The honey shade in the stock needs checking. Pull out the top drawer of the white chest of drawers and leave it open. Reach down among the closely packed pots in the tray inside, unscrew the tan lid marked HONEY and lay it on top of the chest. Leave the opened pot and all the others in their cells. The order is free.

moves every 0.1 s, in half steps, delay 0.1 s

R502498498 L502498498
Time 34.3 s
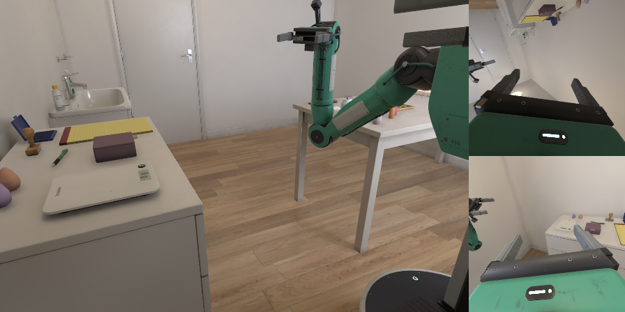C521 R548499480437506422422495562110e590588527 L559495360418507557444464425110e623573289

R498502500498500498500
R490510498497502495494
R476524499494506490500
R462538497489510483493
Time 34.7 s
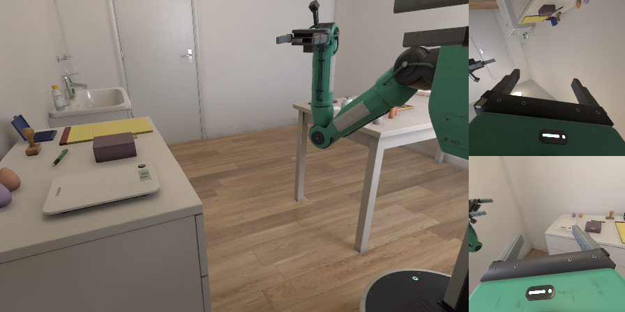C521 R545502480436507423423499564104e591590526 L559495360418507557444464425110e623572289

R447548498487512477500
R437556498484512472494
R435562498484514472500
R435562498484514472494
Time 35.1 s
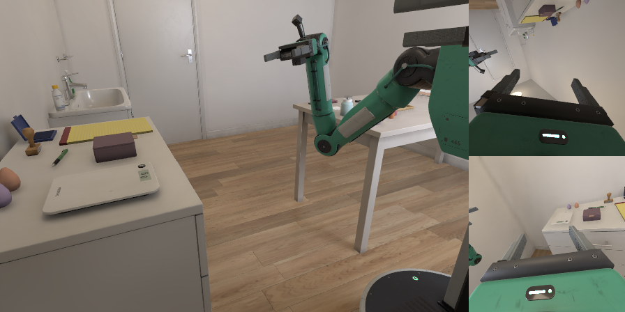C521 R531514480431511428431521569091e596597521 L559495360418507557444464425110e623572289

R435562498484514472500 L504498499
R435562498484514470495
R435562498484514470500
R437560498484516472494
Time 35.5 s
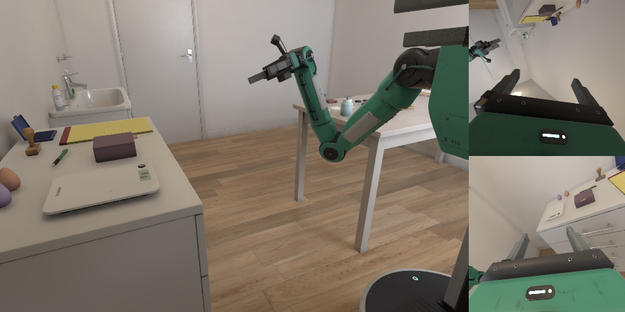C521 R516528479428518433445544571080e599600518 L559495360418507557444464425110e623572289

R441560497483518474500e498516473
R443558497483518474495e494516470
R446558496484518472500
R446560496484518472495
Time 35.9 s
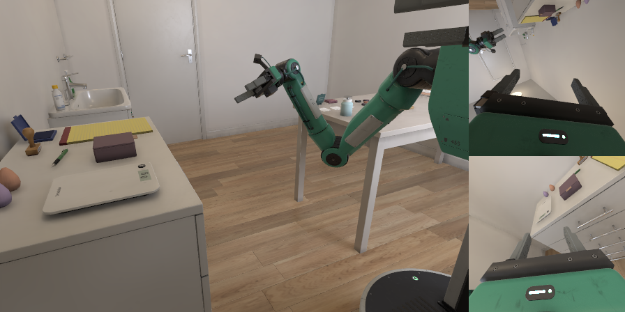C521 R503541479424526440466562570069e598604512 L559495360418507557444464425110e623572289

R448560496485518474500
R450558495485520474495
R454556496485520474500
R454556494485520474496
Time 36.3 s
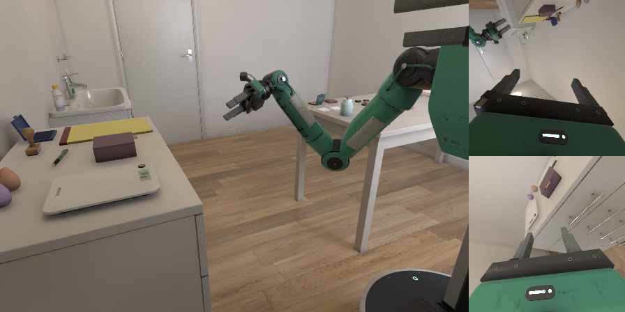C521 R491555479422534447489575565059e597605507 L559495360418507557444464425110e623572289

R456556494485520474500e484508464
R458556495485522476495
R459556493487522477500
R461554493487522475496
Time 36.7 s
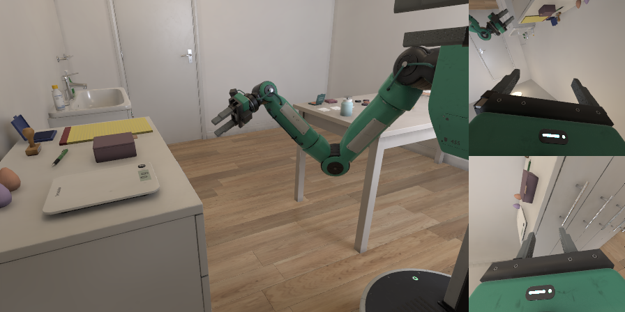C521 R481568478422543455513582556050e593607500 L559495360418507557444464425110e623572289

R461556493487522475500
R460556495485522474496
R462556494485522474500
R462554494487522475495
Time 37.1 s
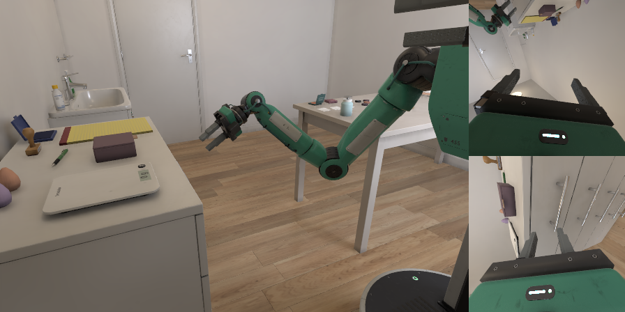C521 R472581477424554462537582543042e589607493 L559495360418507557444464425110e623572289

R462554494487522477500e470496458
R464552494487522477500e470494458
R471542493490518481500
R480528496493512486500
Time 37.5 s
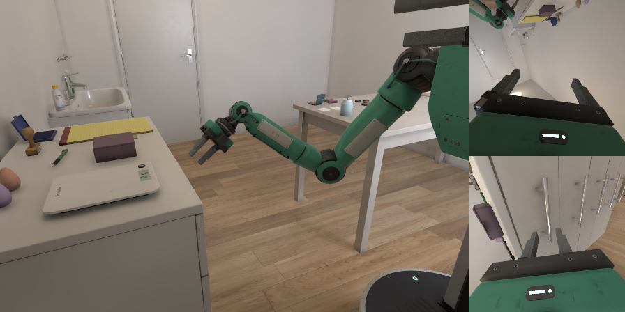C521 R464592475429563468556578528037e583606485 L559495360418507557444464425110e623572289

R492514498
R498502500498502498500
hold
hold
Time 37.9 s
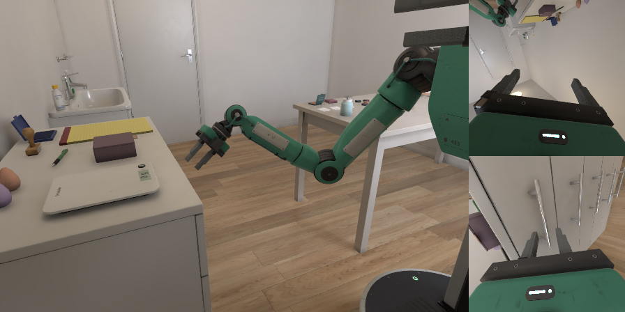C521 R463594475430565468560576525037e582605484 L559495360418507557444464425110e623572289

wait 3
R504494501
hold
hold
R502498498
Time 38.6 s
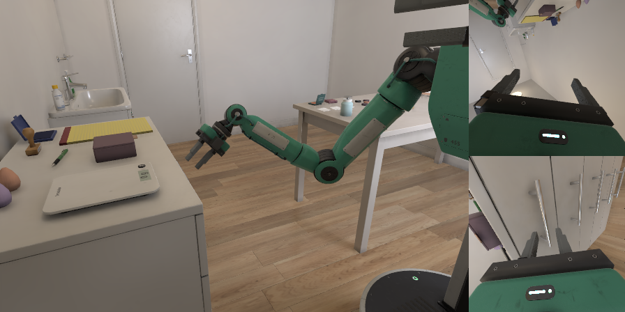C521 R463594475430565468560576525037e582605484 L559495360418507557444464425110e623572289

hold
R500498498
R497502497
R489508493
R478518489
R471524485e487490503
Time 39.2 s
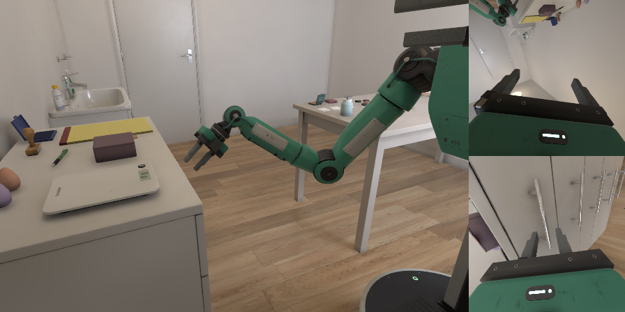C521 R460597474430565468560576525037e581604483 L559495360418507557444464425110e623572289

R469526485e486488515
R471524485e486488509
R478518489
R487510493
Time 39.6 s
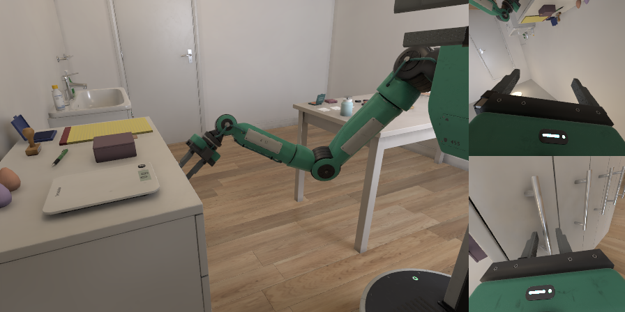C521 R454602471431565468560576524037e578602485 L559495360418507557444464425110e623572289

R495502495
hold
R502498498
R502498500500502500463
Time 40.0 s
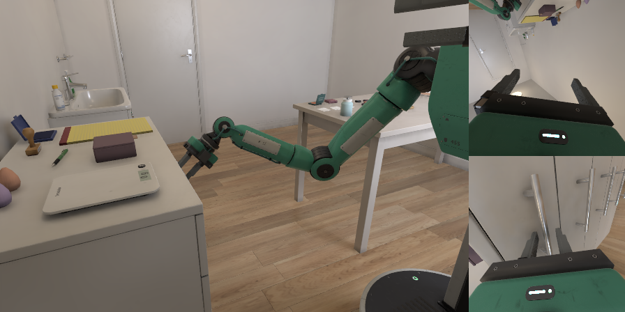C521 R453603471430565468560576525037e578602485 L559495360418507557444464425110e623572289

hold
hold
hold
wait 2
R512498503
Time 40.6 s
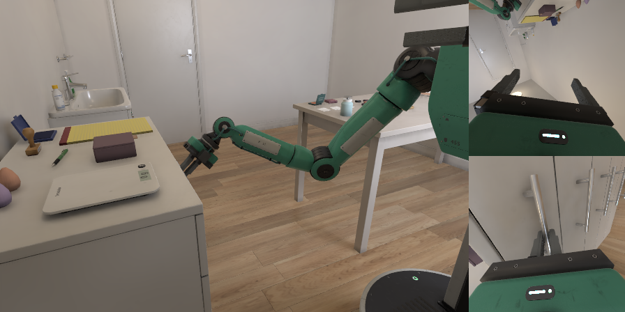C521 R453603471430565469560576524012e578602484 L559495360418507557444464425110e623572289

R521498507
R538498513
R557498521
R579498530
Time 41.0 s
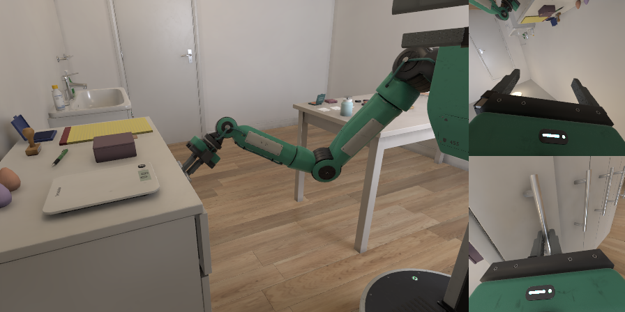C521 R458603473430564469559577524012e582605487 L558496360418507557444464425110e623572289

R589500534
R590500537e566528525
R592500539e568526524
R594500540e574524525
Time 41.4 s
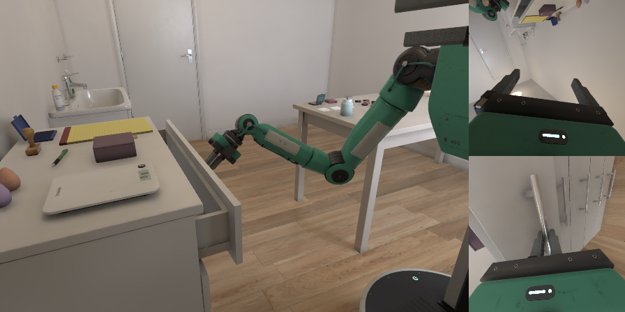C521 R477603480430564469559577524012e598612493 L559495360418507557444464425110e623572289

R596500540e576520525
R596500540e578516526
R596500540e579514524
R595502542e582512520
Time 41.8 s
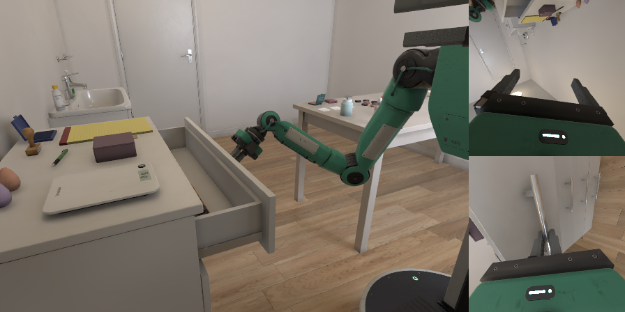C521 R497603488430564469559577524012e615616498 L559495360418507557444464425110e623572289

R597502542e582508517
R597502542
R595502542
R591502541
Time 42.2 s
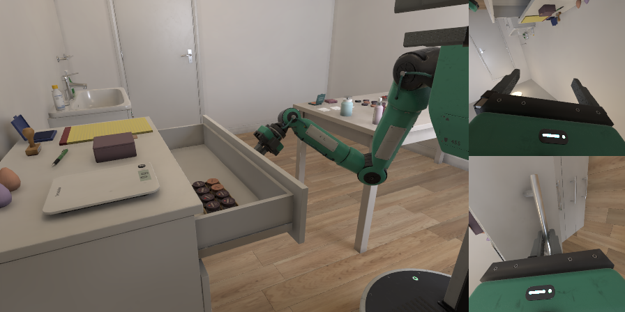C521 R517602497430564468559577524012e634617501 L559495360418507557444464425110e623572289

R584502537
R571502532
R555502527
R539502519
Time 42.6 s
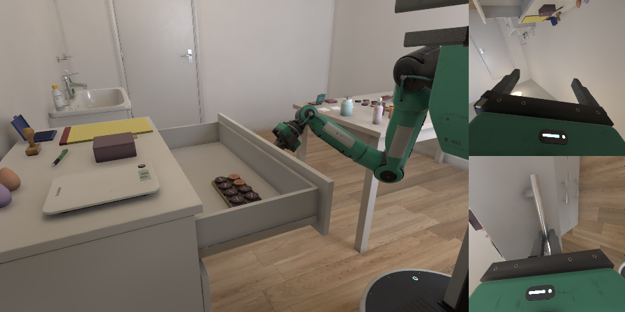C521 R532602503430564468559577524012e649616502 L559495360418507557444464425110e623572289

R524502514
R513502507
R505502505
hold
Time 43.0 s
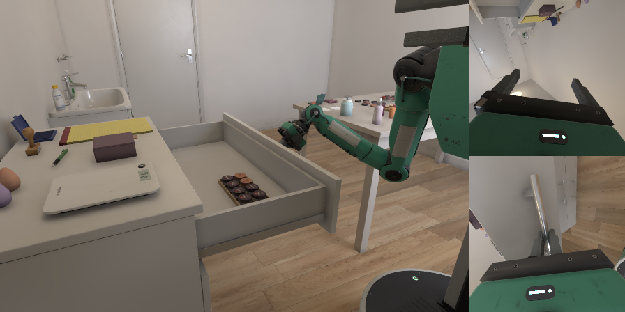C521 R535602504430564468559577525012e651615502 L559495359418507557444464425110e623572289

hold
R503502505500502498524 L501504504499502506497
L502510509495502513491
R509492504 L501520515493504523500
R519480508502500500500 L500526518489506532493
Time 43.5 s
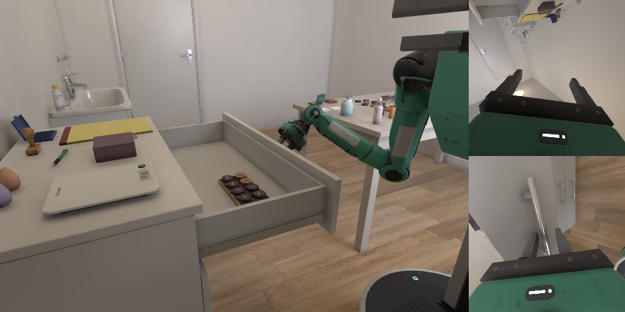C521 R536603505430565469560576524036e652615502 L559498361419502559447456428101e626577290

R531464515504498501500 L500532520488508536500
R537448519506496499500 L501532521488508536493
R521432517515492497500 L501532521488508534500
R497422514524486495504 L500532520488508534493
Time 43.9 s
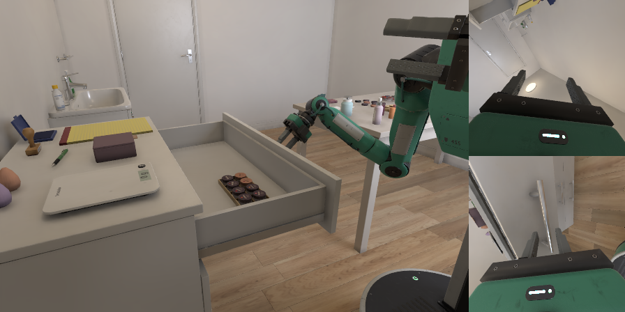C521 R542592508432567471560574530036e652612510 L558505366424487564457437435087e636588293

R481418510530482494500 L500534520488508536500
R474420506534482495500 L501534523488508536493
R471426502534482495500 L503532523488510536500
R468436497532482495503e421422589 L503534521488510536493
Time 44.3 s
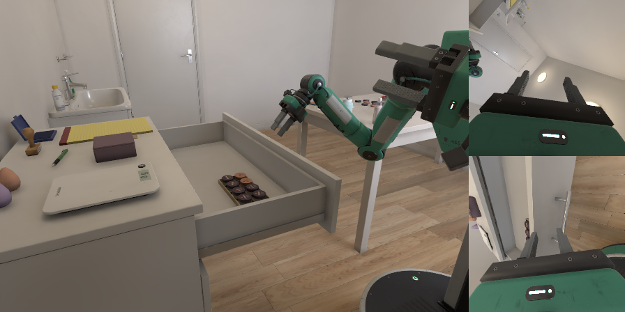C521 R536576509438576479557562555040e635600531 L558512371434474570472422444073e645592290

R466448488532482493500e426416582 L504534519488508536500e525488473
R462462479532480493500e425416569 L502534519488508534494e514510503
R456480468532480493500 L502532517494508536500e509548551
R450498456530480493500 L507528514500510537500e508582600
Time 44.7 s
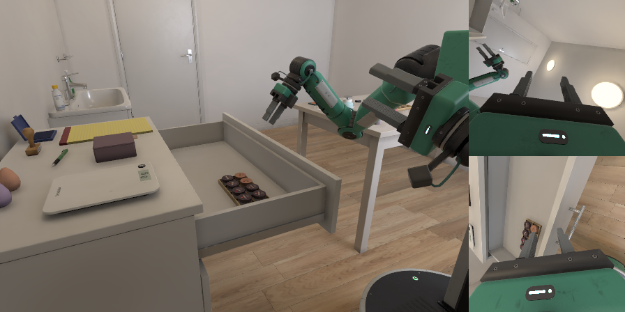C521 R527568505445583490551543575043e619582546 L558520375446464576490413452060e649595291

R448516441530480494500 L511520505511514533500e511592632
R447530435528482494500 L513514497520514529496e510578636
R454532440524484495500 L512508490521512523500e508554610
R462528448519486496500 L511504488519508517500e504534581
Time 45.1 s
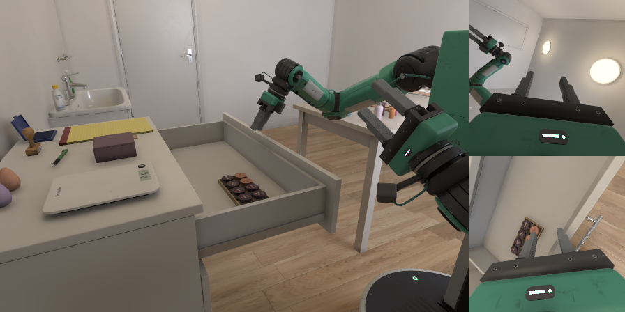C521 R516573492450587501542522588043e603563552 L559525375462446575503418442056e651611317

R467524454515488495500 L510502490516508512500e502522564
R469524456515490495500 L510502490516508510500e499518559
R467526456515488497500e438522457 L510500490518510510500e497514557
R466528451515488497500e440564437 L508502490518510510500
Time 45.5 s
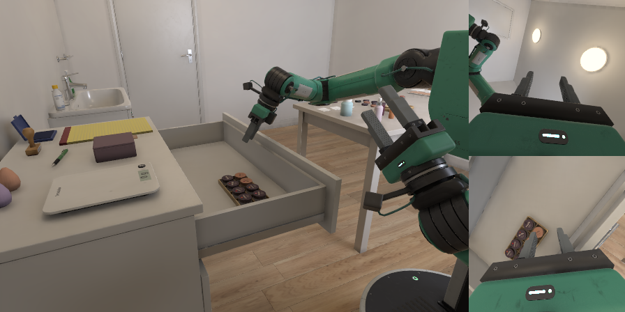C521 R508579484453588509535509593043e589555549 L561525373472434569505427432056e652615330

R468534452515488497500e446552441 L509500486520510511500
R477548464513492499500e467528464 L512500482526512510500
R490560479506496499500 L515502479530514511500
R500552492502498498500 L515502479532516513500
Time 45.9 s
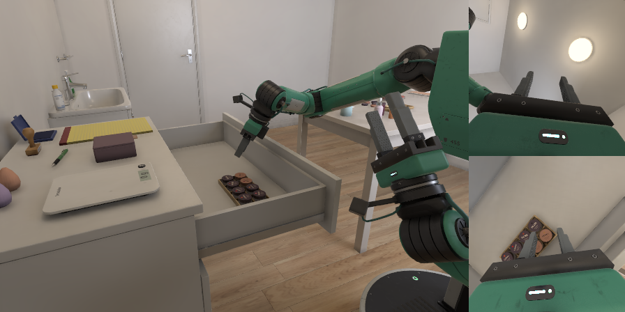C521 R503590477454588514530500595043e582564541 L563526370483420558504441419056e652617344

R501532496500498500500 L515502477534516514500
R502512498 L514502476534516514500
L514504476530514513500e491496539
L510502482523510509500e493498511
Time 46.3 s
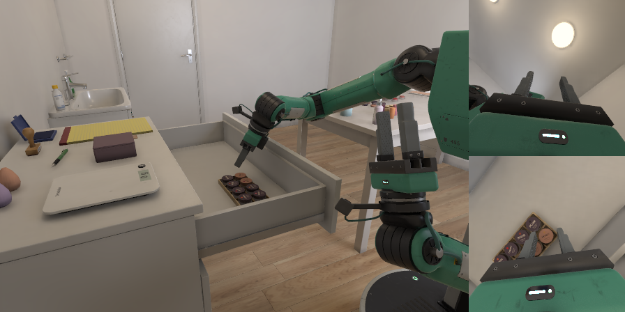C521 R503595477454588514529500596043e583565540 L565527365497408538499462408056e650617356

L507502487515506505500e496498501
L506500493507504504500e496498501
Le498498502
R502498498
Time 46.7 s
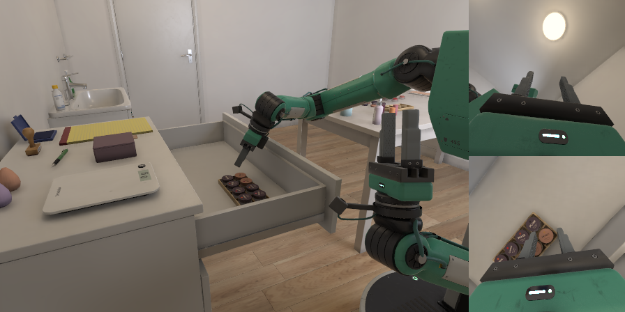C521 R503594477454588514530500596043e583565541 L566528363501405532497468405056e650617356

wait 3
L504496499
hold
hold
R502498500
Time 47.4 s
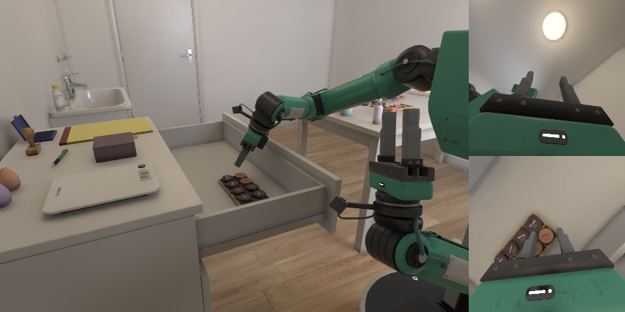C521 R503595476454588514530500596043e583565540 L566527363501405532497468405056e650617356

R500504498
R499510496 L504498499
R499522494
R497530493
R499532494
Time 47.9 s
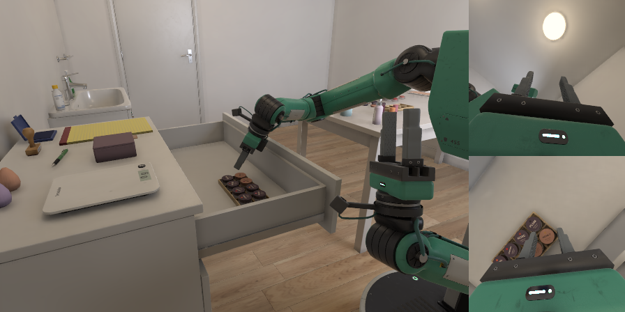C521 R502598476455588514530500596043e583567539 L566527363501405532497468405056e650617356

R501528496
R502522498
R502514498
hold
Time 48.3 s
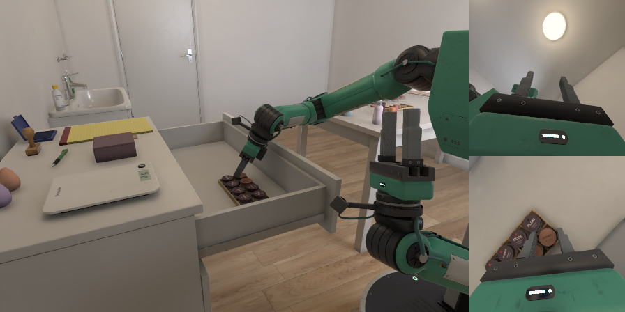C521 R502605475455588514529500596043e584569539 L566527363501405532497468405056e650617356

R502500500
R502498500500500500460
R502496500500500500460
R502496498500500500460
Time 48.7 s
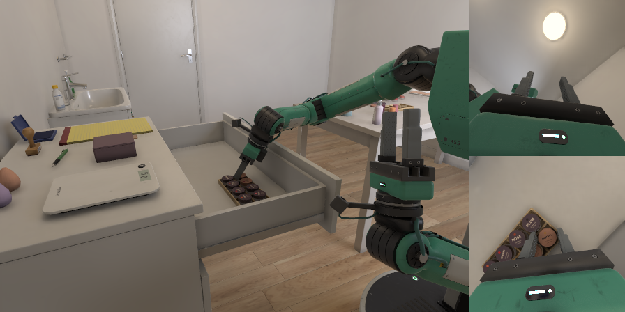C521 R502605475455588514529500596038e584569539 L566527363501405532497468405056e650617356

R502496498500500500490
R502498498500500500490
R502498500500500500490
hold
R502496498
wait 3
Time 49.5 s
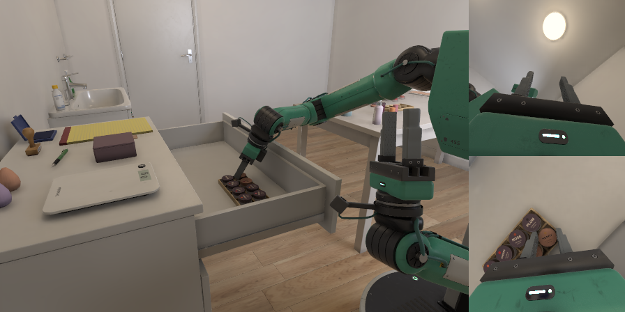C521 R502605475455588514529500596038e584569539 L566527363501405532497468405056e650617356

R502486500
R502472500
R502452498
R503436497
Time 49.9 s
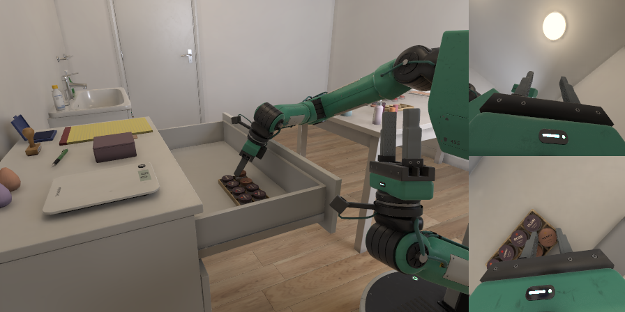C521 R502600475455588514529500596038e583568539 L566527363501405532497468405056e650617356

R507416489
R513402480
R519396469502496502500e461464489
R523398460500490502500e458446495
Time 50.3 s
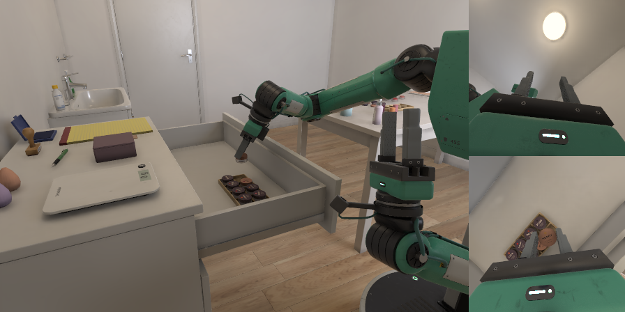C521 R504581471454588514528500596038e577562537 L566527363501405532497468405056e650617356

R530408447497480503500e464452494
R537424437497470505500e472476488
R540440431497464505500
R541450429495462505500
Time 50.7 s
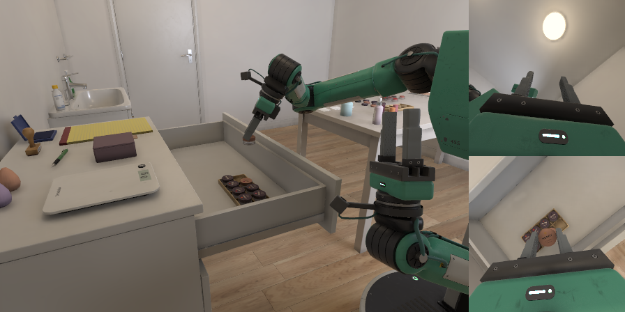C521 R511564459450586502509502600038e570556535 L566527363501405532497468405056e650617356

R541454429494462507500e480496481
R541454429494462507500e478480487
R543454430495462505500e475482482
R543454430495462505500
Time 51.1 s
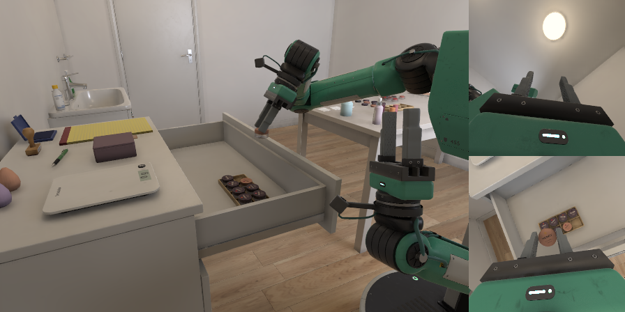C521 R519555443448584485481506598038e565553531 L566527363501405532497468405056e650617356

R543456430494462507500
R543454430494462507500
R543454430495462505500
R543454430497462505500
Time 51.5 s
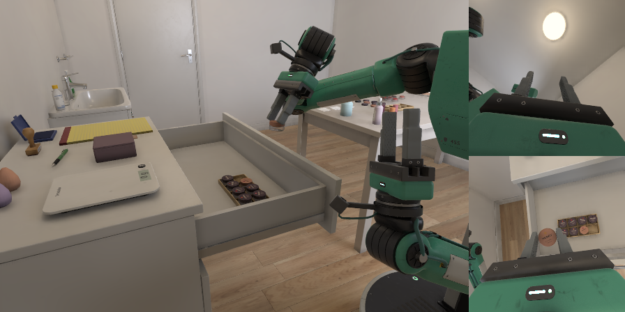C521 R528546428451581467454508588038e558553522 L566527363501405532497468405056e650617356

R544456430496462507500
R546454431494462507500
R546454431495462505500
R544454430495462505500
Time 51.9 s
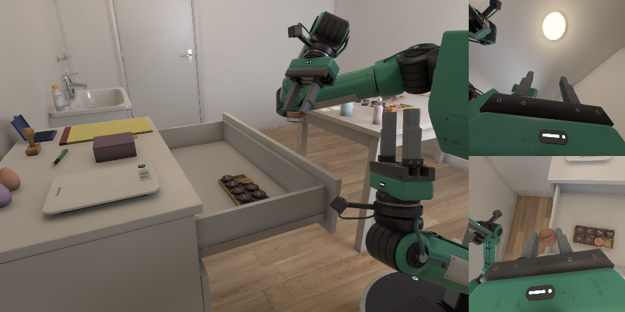C521 R537536414459577452431507572038e551552510 L566527363501405532497468405056e650617356

R544456430494462507500
R546454431494462507500
R548454433496464507500
R548456433497464505500
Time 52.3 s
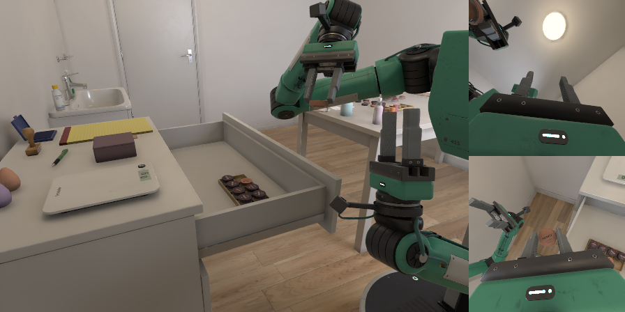C521 R546527399470574440413506550038e544549496 L566527363501405532497468405056e650617356

R549458429495462505500
R550460425495462505500
R553468418494462507500
R557476410494464507500
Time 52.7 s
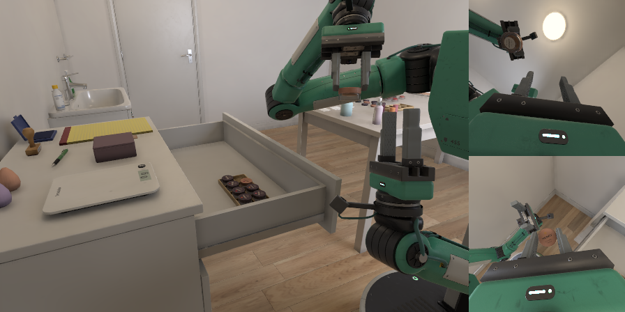C521 R556519383486571431403503523038e539545479 L566527363501405532497468405056e650617356

R554486414497470505500
R545492426497476503500e499502424
R532496448497482503500
R522498468498490502500
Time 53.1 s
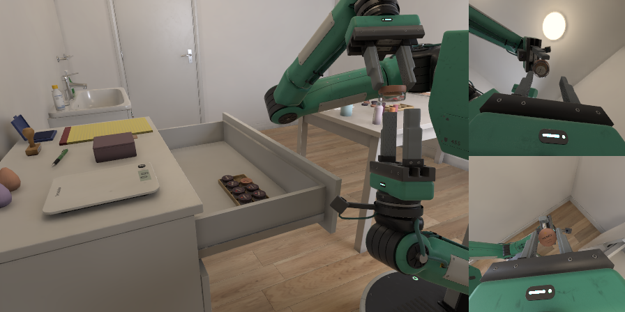C521 R565517367497569428400500504038e538545463 L566527363501405531497469405056e650617356

R511498486
hold
hold
hold
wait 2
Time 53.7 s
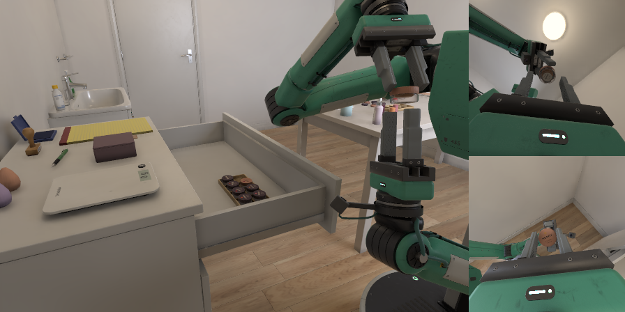C521 R566517365498569427400500503038e539545462 L566527363501405532497468405056e650617356

R502500500
hold
R502498500500498500500
hold
hold
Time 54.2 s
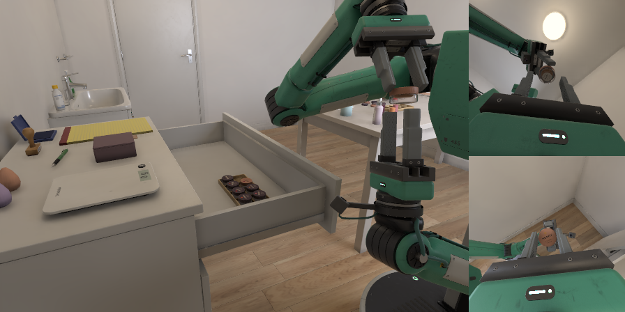C521 R566517365498569427400500502038e539545462 L566527363501405532497468405056e650617356

L504494501500500500496
L508490502500500500494
L507482504e496500491
L507478506e493498484
